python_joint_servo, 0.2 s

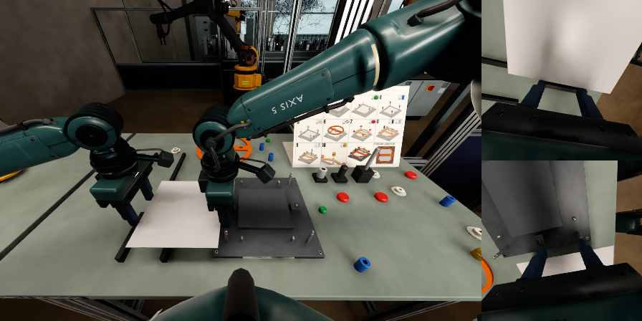R joints 127 4 -116 106 -57 63 -4, 345 34 938, 1 -2 -100, -100 0 -1, 60. L joints 89 61 -78 128 97 -101 -23, 347 234 940, -2 3 -100, -100 0 2, 60. Torso joints 322. Base. Head 0 38. Camera 116 0 1263, 79 0 -61, 0 -100 0
right.servo_j([2.211, 0.061, -2.021, 1.847, -0.995, 1.102, -0.077])
right.gripper.move(0.060)
left.servo_j([1.558, 1.072, -1.366, 2.231, 1.688, -1.762, -0.406])
left.gripper.move(0.060)
torso.move(0.322)
base.move(0.000, 0.000, 0.000)
head.move(0.002, 0.662)

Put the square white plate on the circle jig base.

right.servo_j([2.220, 0.202, -2.063, 1.921, -1.022, 1.097, -0.148])
left.servo_j([1.568, 0.892, -1.376, 2.173, 1.680, -1.737, -0.287])
